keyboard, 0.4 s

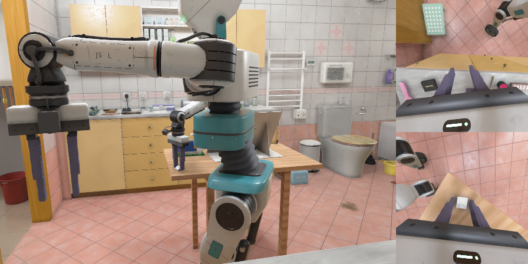R -105 456 1401, 0 100 0, -62 0 78, 46. L -270 214 514, 0 100 0, 93 0 37, 46. Base. Camera 475, 0 19 98, 100 1 0

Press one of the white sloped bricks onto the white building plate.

R> x46
